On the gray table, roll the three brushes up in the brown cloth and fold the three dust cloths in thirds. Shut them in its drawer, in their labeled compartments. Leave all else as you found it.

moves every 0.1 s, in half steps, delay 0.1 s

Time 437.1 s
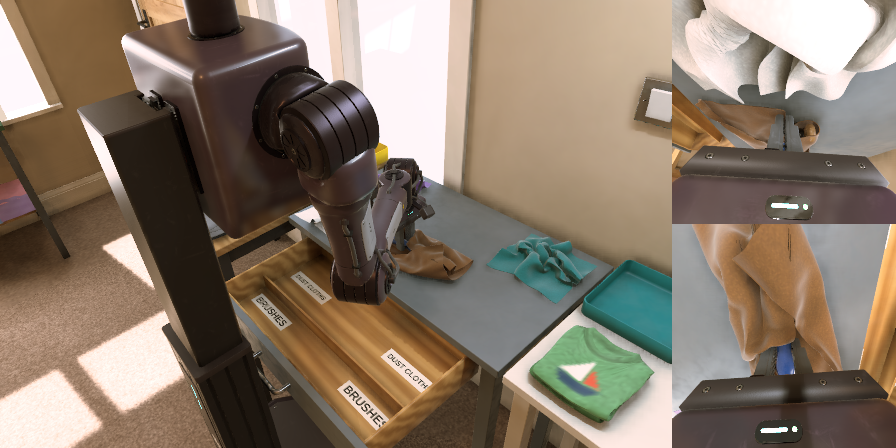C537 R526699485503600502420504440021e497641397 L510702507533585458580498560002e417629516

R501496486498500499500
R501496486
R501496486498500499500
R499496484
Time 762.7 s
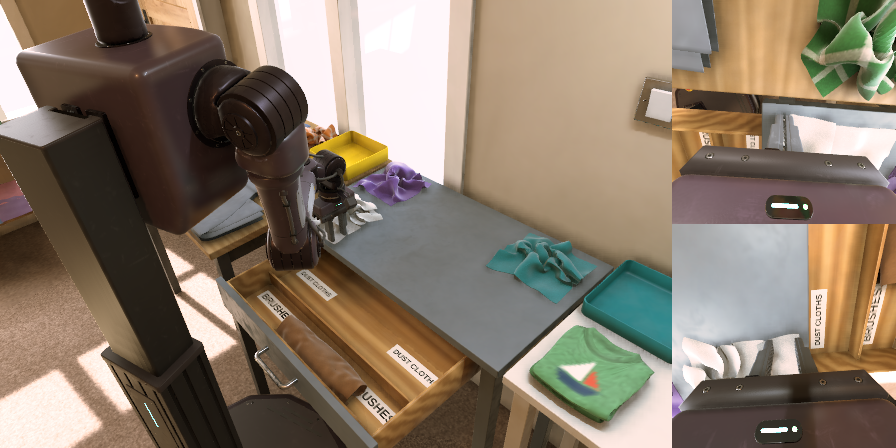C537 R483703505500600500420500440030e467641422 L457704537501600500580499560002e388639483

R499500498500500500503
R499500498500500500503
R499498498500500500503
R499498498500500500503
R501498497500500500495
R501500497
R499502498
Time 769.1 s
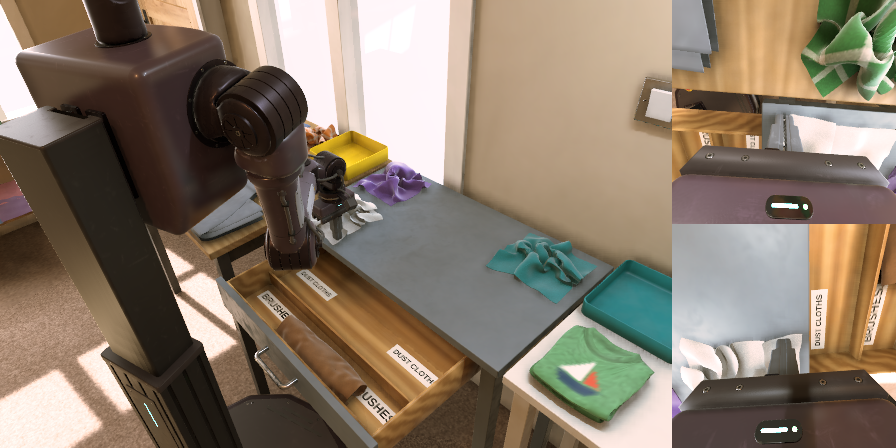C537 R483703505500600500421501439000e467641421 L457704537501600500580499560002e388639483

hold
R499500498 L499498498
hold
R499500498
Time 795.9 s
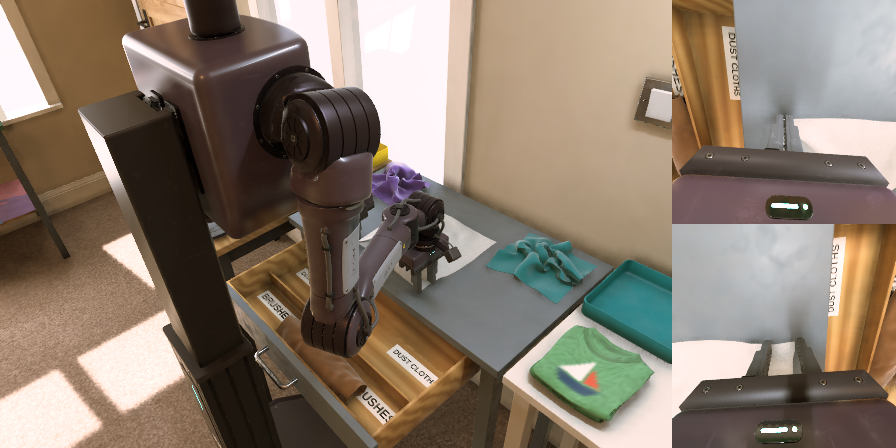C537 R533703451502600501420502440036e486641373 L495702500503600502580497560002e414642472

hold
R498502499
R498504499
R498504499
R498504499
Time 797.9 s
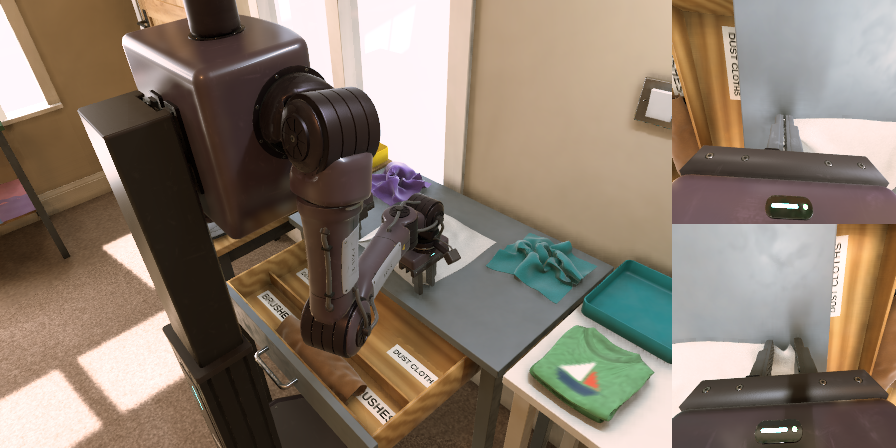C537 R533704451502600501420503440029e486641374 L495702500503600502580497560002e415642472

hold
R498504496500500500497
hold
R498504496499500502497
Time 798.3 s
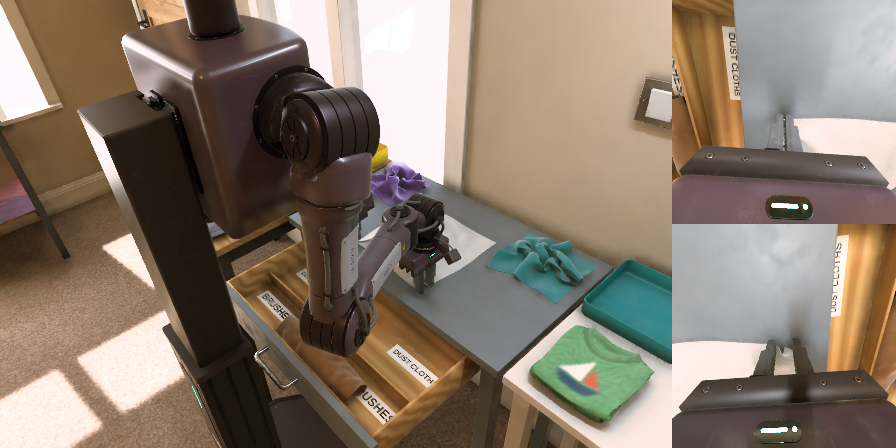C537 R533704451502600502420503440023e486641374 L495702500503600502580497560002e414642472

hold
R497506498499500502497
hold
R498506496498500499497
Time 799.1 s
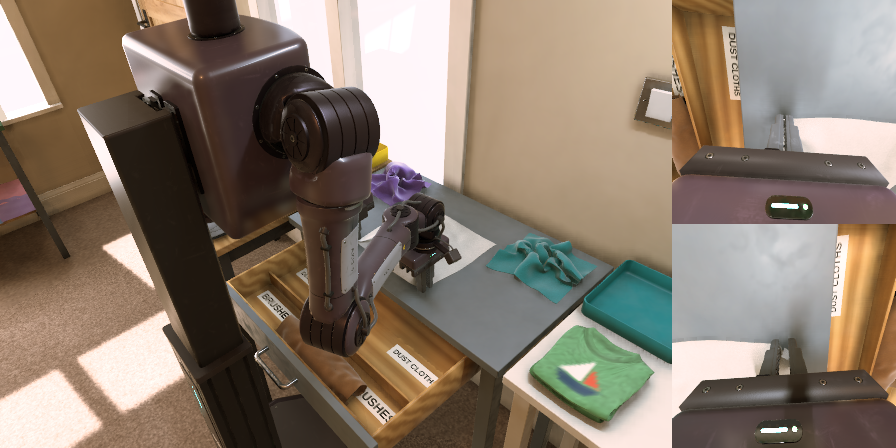C537 R533704451502600502420502440012e486641374 L495702500503600502580497560002e415642472

hold
R498504496498500499497
hold
R498504496
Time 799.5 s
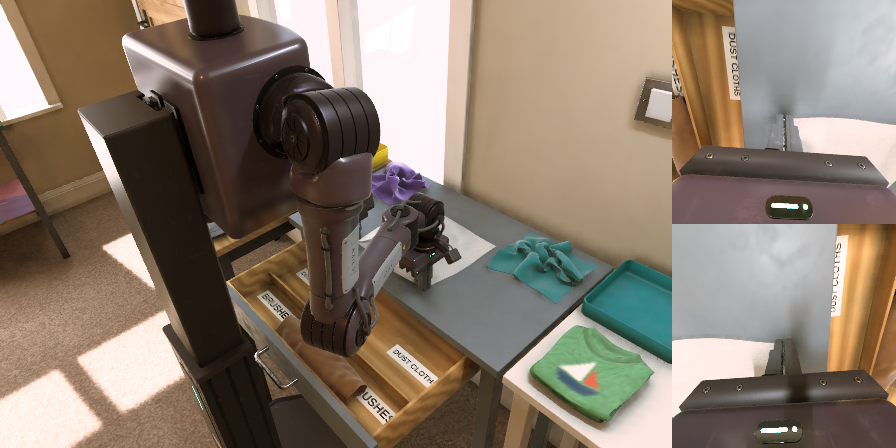C537 R533704451502600501420502440002e486641374 L495702500503600502580497560002e415642472

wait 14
R498504496499500502497
hold
hold
R498504496500500500505
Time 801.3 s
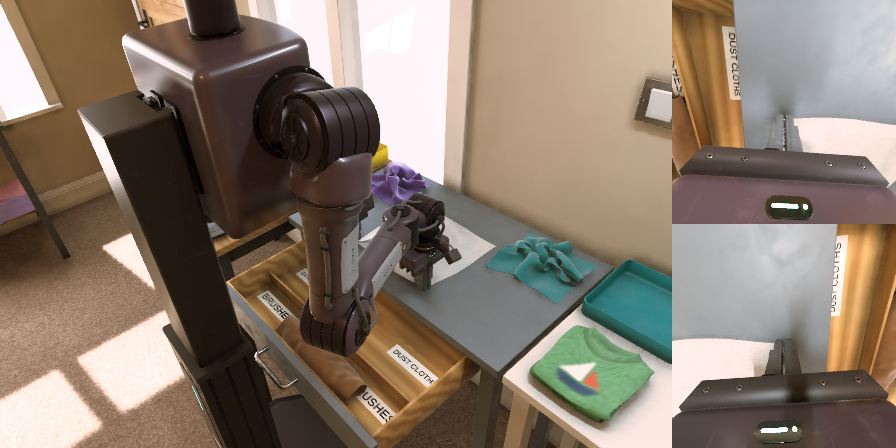C537 R533704451501600501420502440002e486642374 L495702500503600502580497560002e415642472

hold
hold
hold
hold
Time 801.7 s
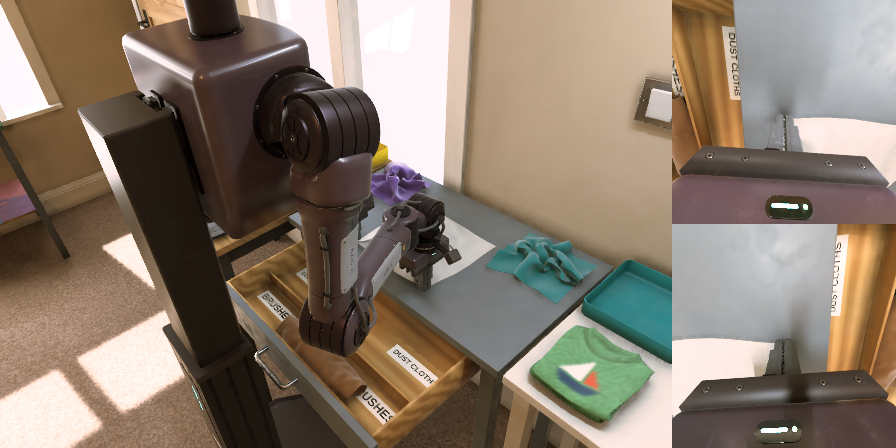C537 R533704451502600502420502440002e485641374 L495702500503600502580497560002e414642472

hold
hold
R502484497501500496500 L502484504502500497500
R508466496503500492500 L506470509505500494500
R511456498506500492500 L506464509508500493500
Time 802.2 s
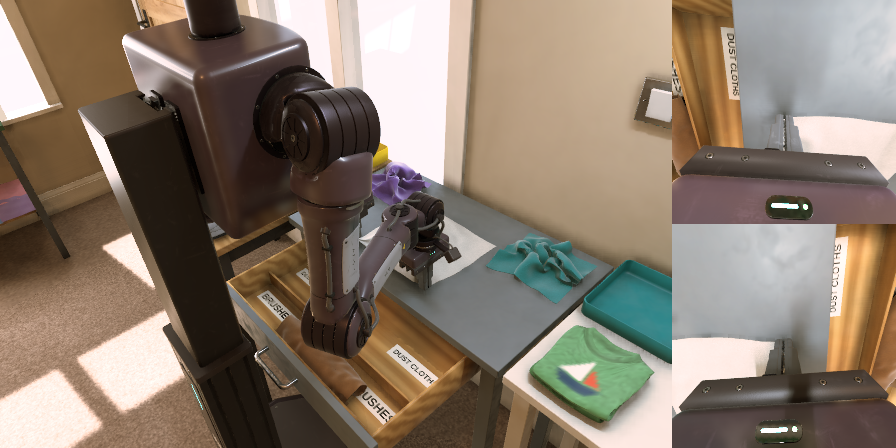C537 R534702451504600502420504440002e486641373 L496700501505600503580494560002e414642472

R513454500507500490500 L509464512508500493500
R524450511509500484500 L523456520510500487500
R536448525515500481500 L537448528515500481500
R543444533517500478500 L541444531517500478500
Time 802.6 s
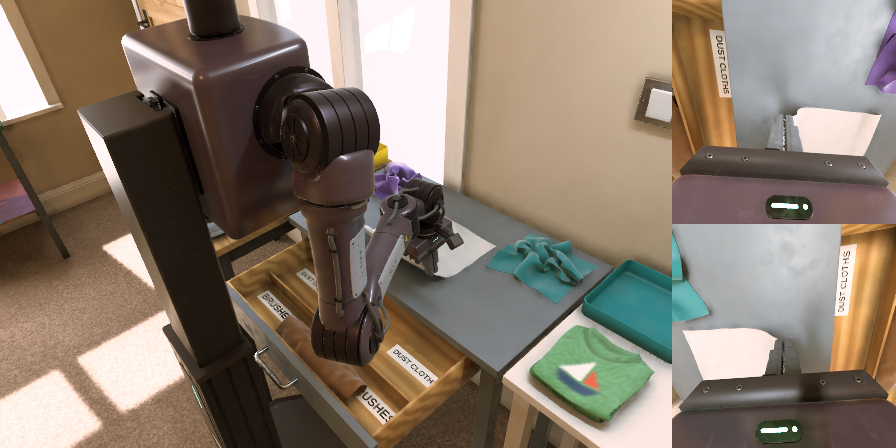C537 R539690454515598511422519441002e491641368 L501689505515598512578481559002e413642475

R543444533517500478500 L540444533517500478500
R541442531517498478500 L540444533517500478500
R541442531517500478500 L541442531515500477500
R541442531517500478500 L541440531515500477500
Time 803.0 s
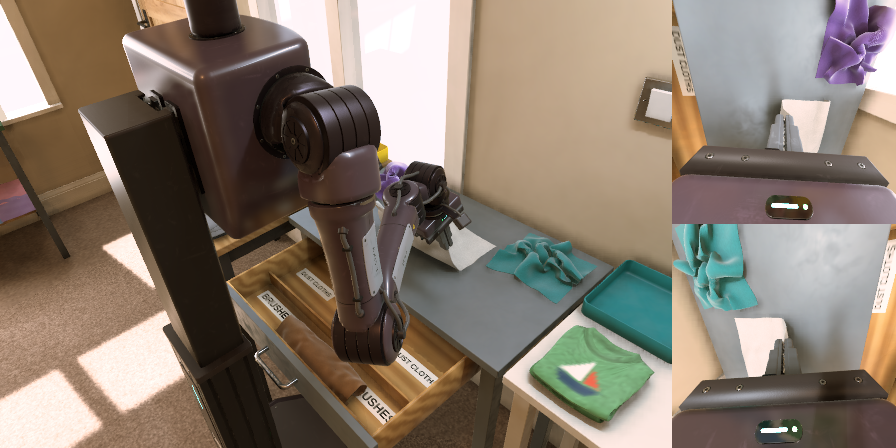C537 R548679460529593521426536443002e497640366 L509678512529593523574463556002e410640487

R541442531517500478500 L541442531516500479500
R543442533516500479500 L543442533516500479500
R548442536515500481500 L546442535515500481500
R549444538513500482500 L548442536515500481500
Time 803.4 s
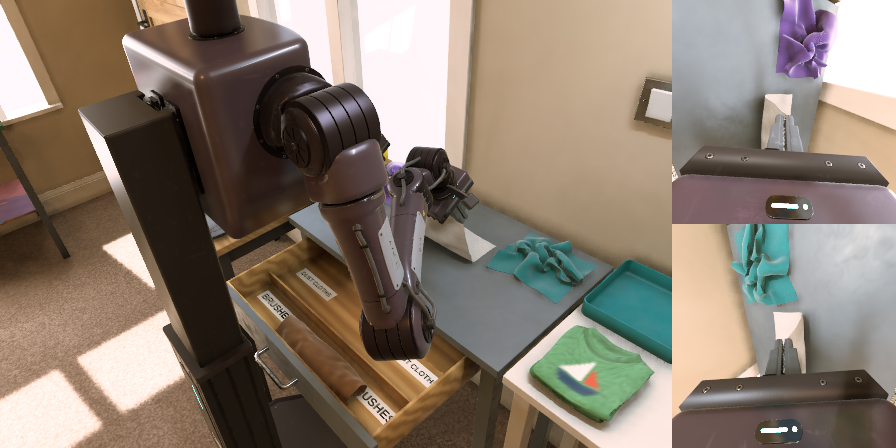C537 R559665469545583533434556450002e510638367 L521664520544583534566444550002e411633507

R548444536513500482500e526498525 L548444536515500481500
R546442535515500481500e525498527 L548442536515502481500
R546442535515500481500e529496525 L548440536513502482500
R549442535515500481500e529494525 L546440535513500482500
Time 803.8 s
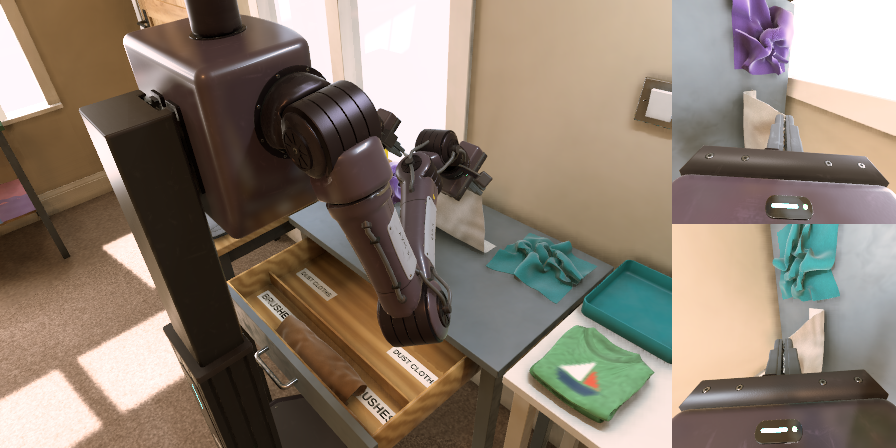C537 R570652477556572541443569456002e517637372 L532652529555572542558431543002e415626520

R549444535513500482500 L547444534513500482500
R545458534510500487500 L546458535511500486500
R543472533506500492500 L543472535507500490500
R543478533505500494500 L541478531505500494500
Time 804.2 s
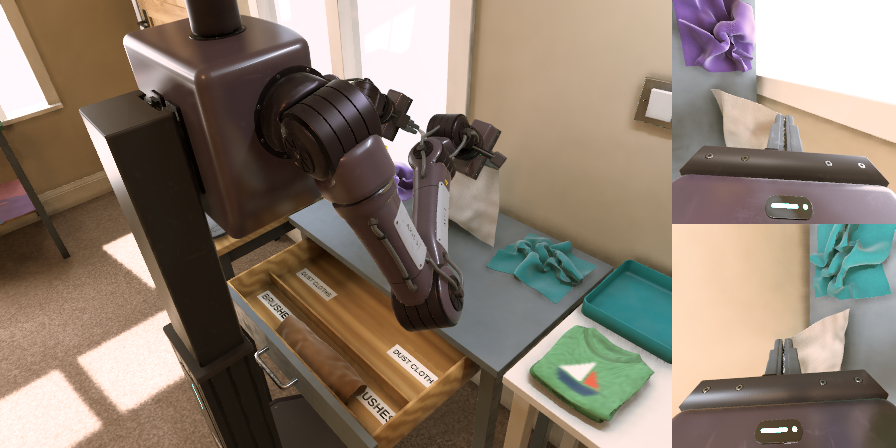C537 R581643485562564546450577461002e521636379 L542643537562563547550422538002e421619528

R543480533505500494500 L543478530504500495500
R541480531505500494500 L543480530504500495500
R539480527504500495500 L541480529504500495500
R523486515 L524486518
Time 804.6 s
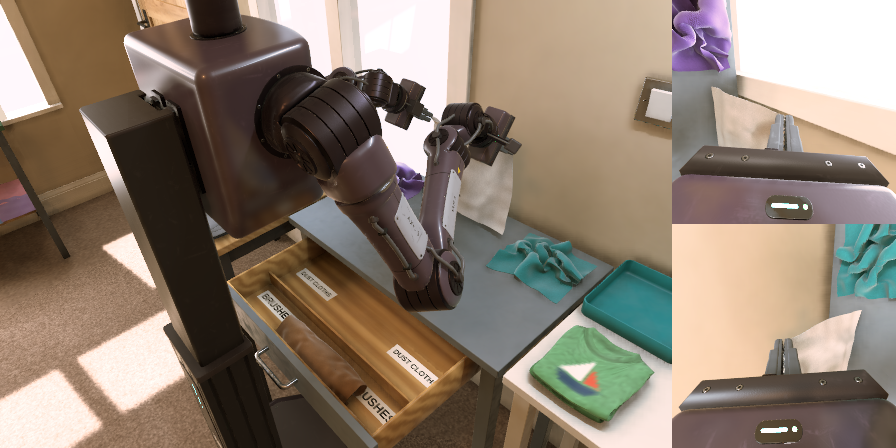C537 R590639493565560548453580464002e523635388 L552639544564559549547419536002e429618529

R505494504
R497496498
R498496496501500498500
hold
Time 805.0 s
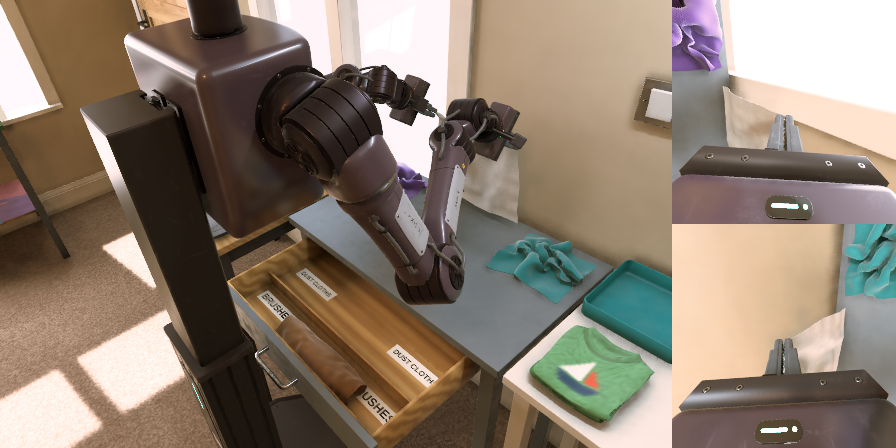C537 R591639494565559548453580464002e523635388 L553638545564559549547419535002e429618529

hold
R498500499
hold
hold
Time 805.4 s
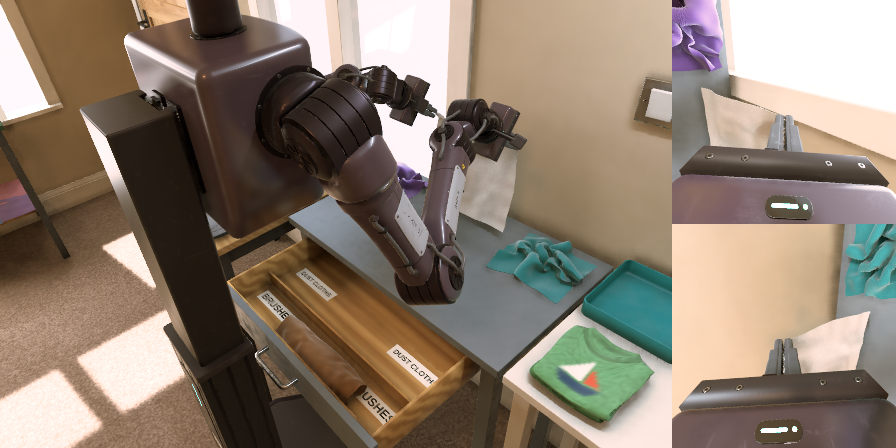C537 R591639494565559548453581464002e523635388 L553638545564559549547419536002e429618529

hold
L497498498
hold
hold
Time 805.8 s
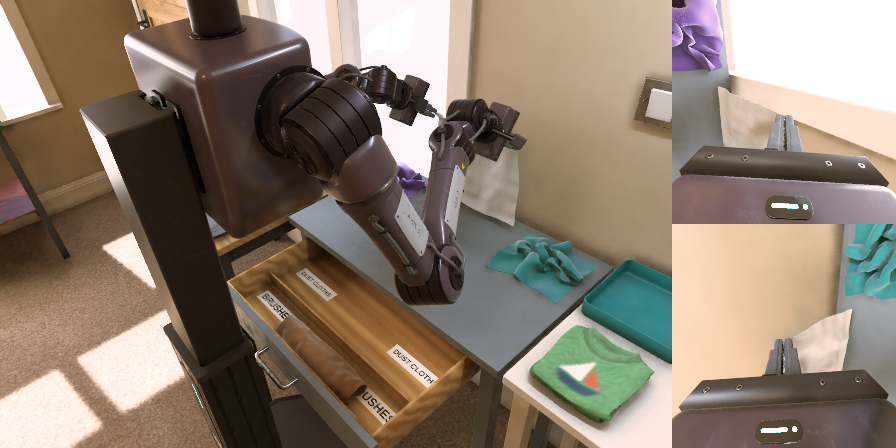C537 R591639494565559548453581464002e523635388 L553638545564559549547419536002e429618529

hold
hold
hold
hold
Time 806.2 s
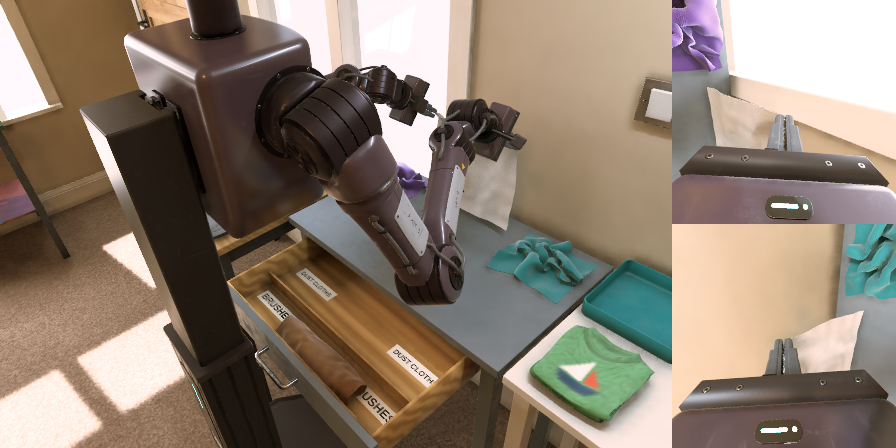C537 R591639494565559548453581464002e523635388 L553638545564559549547419536002e429618529

hold
hold
hold
hold
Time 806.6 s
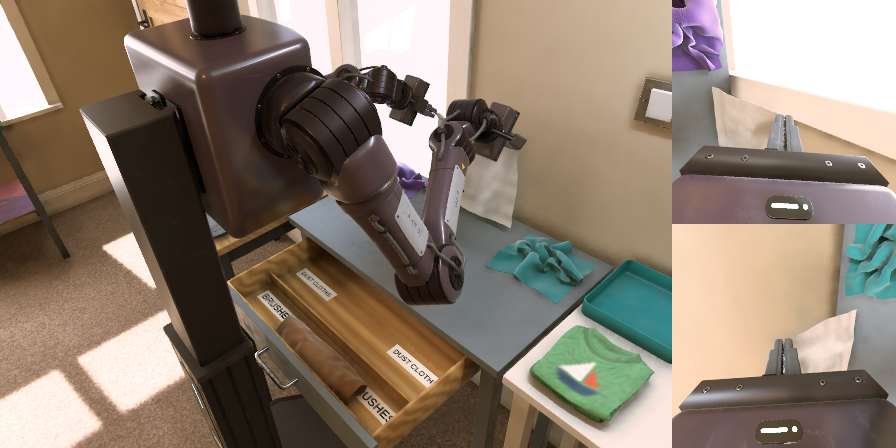C537 R591639494565559548453581464002e523635388 L553638545564559549547419536002e429618529

hold
hold
hold
hold
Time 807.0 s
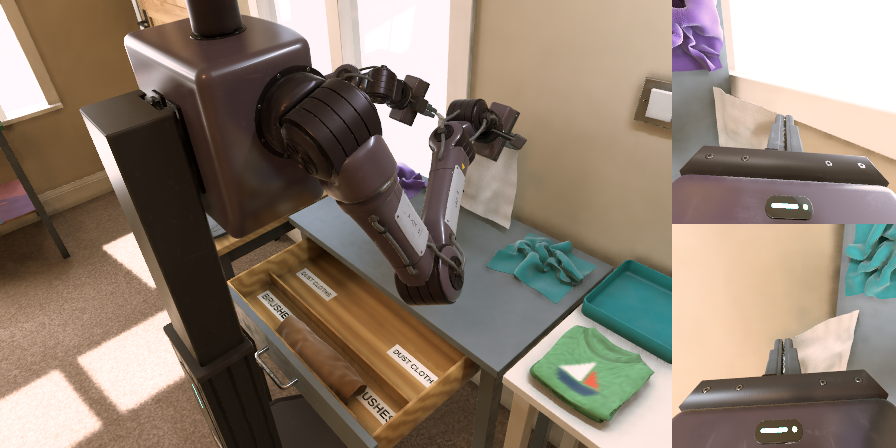C537 R591639494565559548453581464002e523635388 L553638545564559549547419536002e429618529

hold
hold
hold
hold
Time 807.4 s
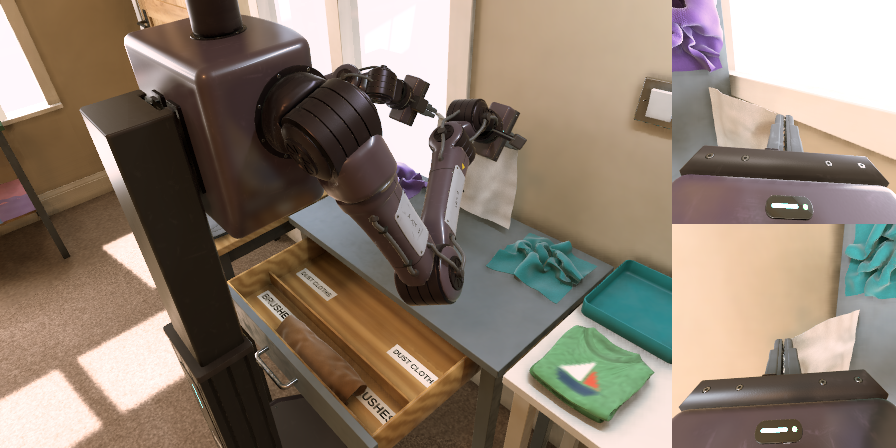C537 R591639494565559548453581464002e523635388 L553638545564559549547419536002e429618529

hold
hold
hold
hold
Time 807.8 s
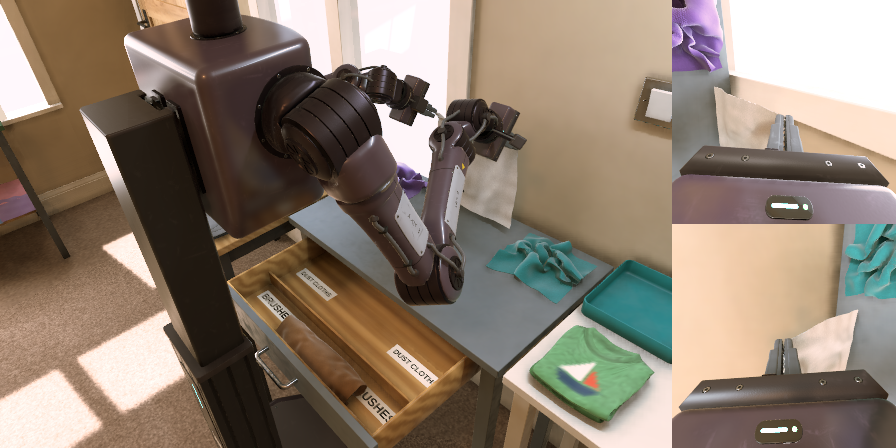C537 R591639494565559548453581464002e523635388 L553638545564559549547419536002e429618529

hold
hold
hold
hold
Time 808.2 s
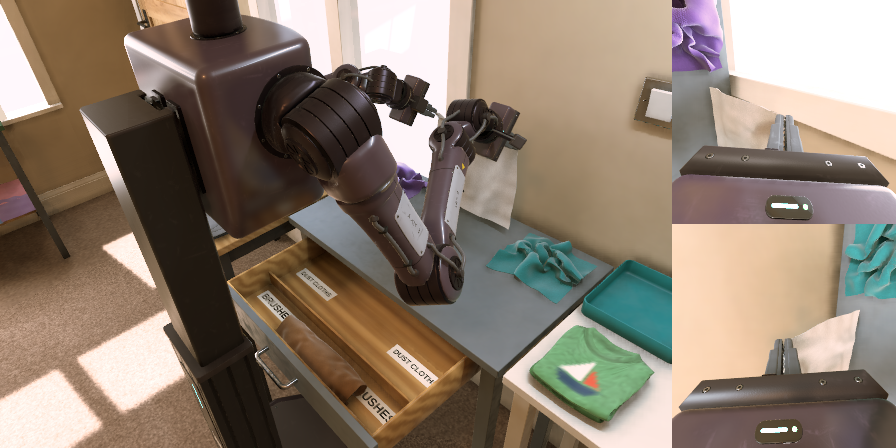C537 R591639494565559548453581464002e523635388 L553638545564559549547419536002e429618529

hold
hold
hold
hold
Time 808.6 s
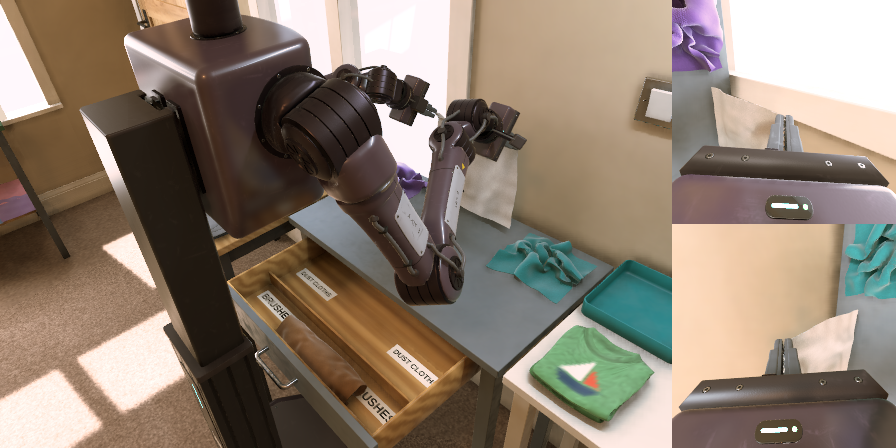C537 R591639494565559548453581464002e523635388 L553638545564559549547419536002e429618529

hold
hold
R492518491500498503500 L490516493499500502500
R483536482498498506500 L481532485496502505500
R467532470497500508500e473512482 L465526473495502506500
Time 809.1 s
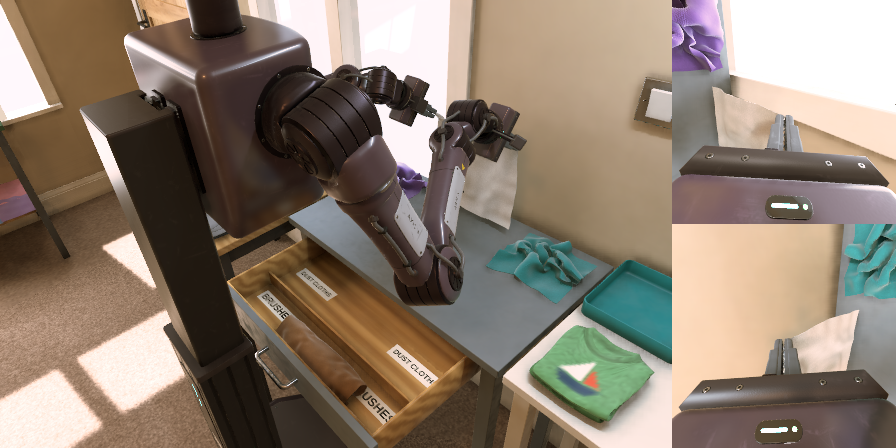C537 R590642493563560548452580463002e520637387 L552641544563560548548420536002e428618529

R452518461495500506500e479508471 L451514462495500506500
R445510456494500508500 L443510456495498506500
R445512456494500508500 L444512458494498508500
R453526462492502511500 L454528465492500511500
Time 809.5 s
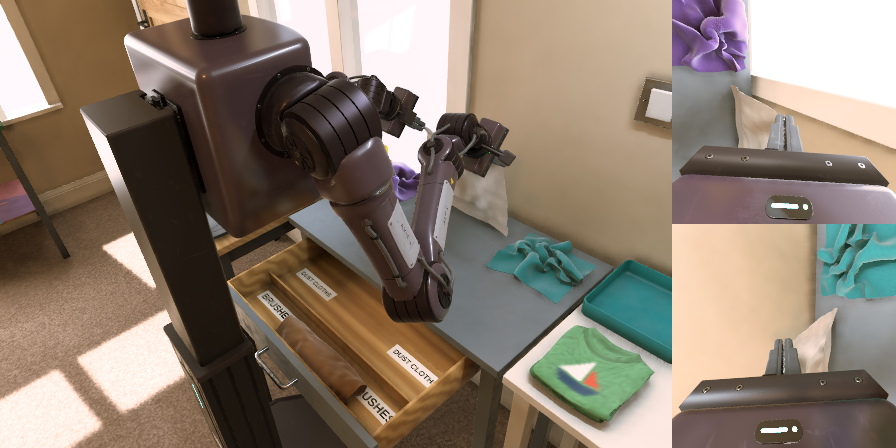C537 R580646485560566546448576460002e517638378 L541644536561565546552424539002e420622525

R463540469490502513500 L460542470489500514500
R465546473489500514500 L463546472489500514500
R463544472489500514500 L463546472491500516500
R462544471489500514500 L462546471491500516500
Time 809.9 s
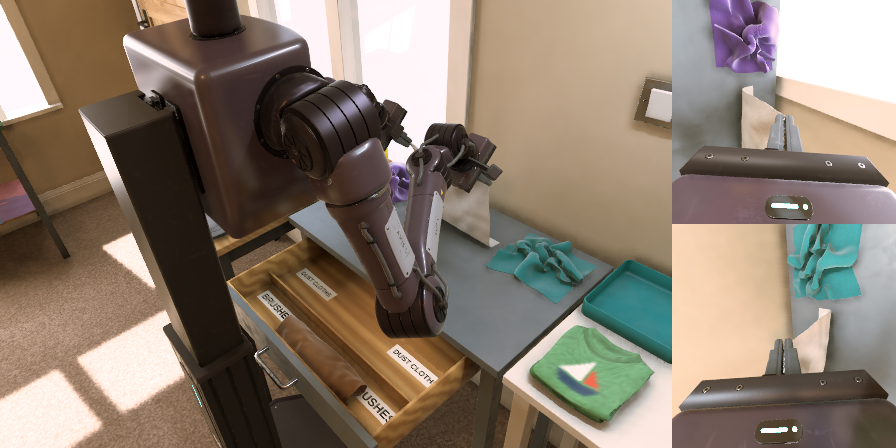C537 R571655478553574541441567455002e512639374 L532653529554574540559433545002e417628517

R463544469486500515500 L460546470489500514500
R463544469486500515500 L460544470489500514500
R465544471489500514500 L462544471488498516500
R465544471489500514500 L463546472488498516500
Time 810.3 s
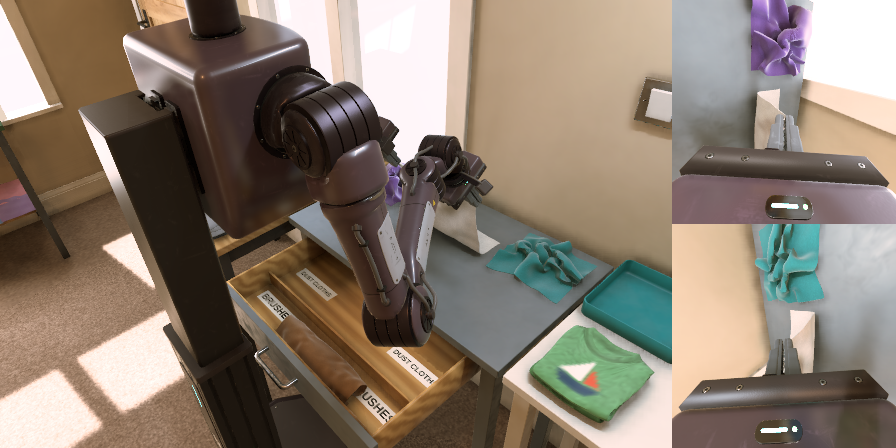C537 R564663473545582535435557450002e508639372 L525662524547582534565442549002e415633510

R465544471488500516500 L465546471489500517500
R463544472488500516500 L463546472489500517500
R463544472488500516500 L462546471488500516500
R463542472488500516500 L462544471488500516500
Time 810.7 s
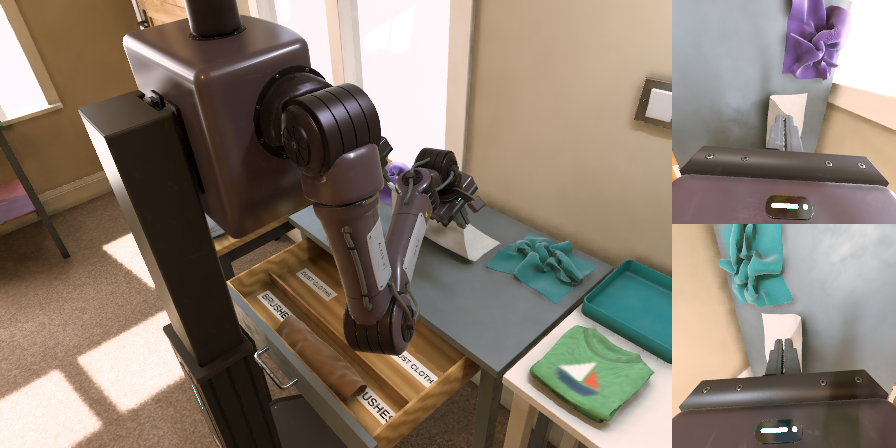C537 R556675466534590526428543445002e499641371 L516674517535590526572457554002e414639494

R465542471489500514500 L462544471491500516500
R465544471488500513500 L463544472491500516500
R463542472486500515500 L462544474488500516500
R467538475489500514500 L467540475489500514500
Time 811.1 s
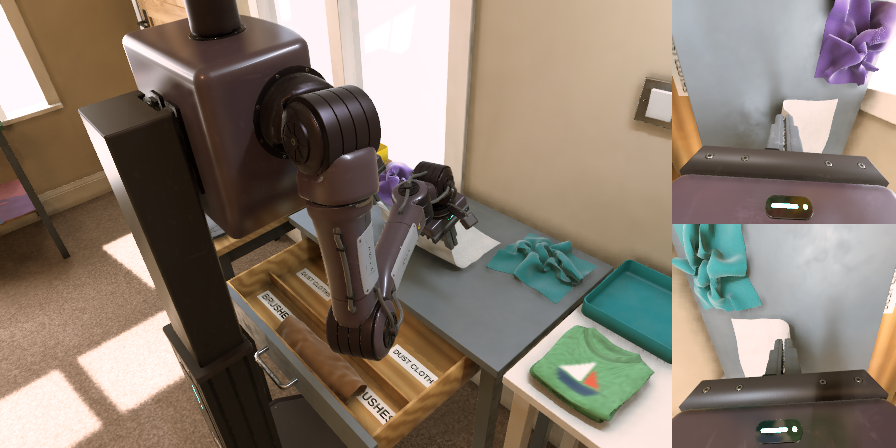C537 R549683461525595519425531442002e495641370 L509683512525595519576469557002e414641487

R471536475492502511500 L470536477493500512500
R473534477492502511500 L470534477492500511500
R471534478492500511500 L470536477492500511500
R470534477492500511500 L470536477492500511500
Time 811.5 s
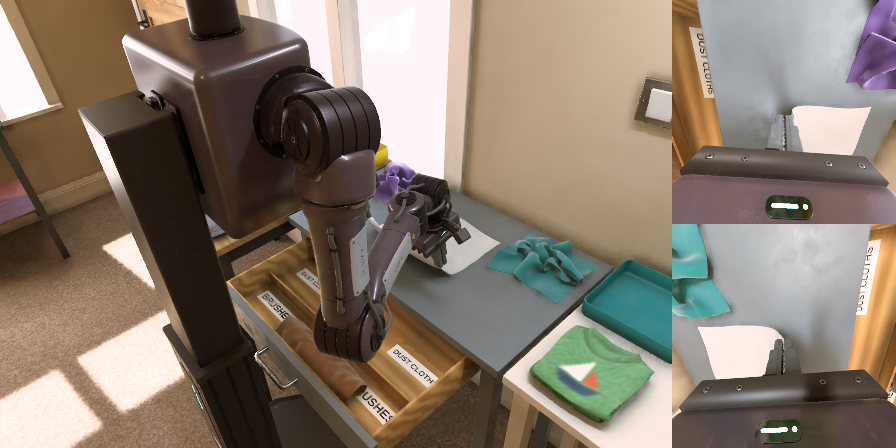C537 R542692456515598512422519441002e490641370 L502691506516598511579480559002e414642480

R471534478492500511500 L469534479492500511500
R473534477492500511500 L470536477490500513500
R473532477489500512500 L471534478492500514500
R481520485 L481520485496500509500
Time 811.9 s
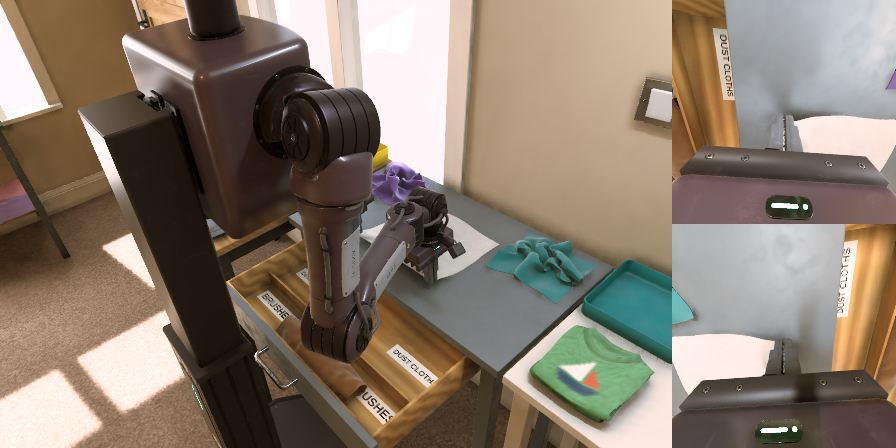C537 R535700450505600505420507440002e485641371 L495701501506600504580493560002e414642474

R494506495498500503500
L498500499
hold
hold
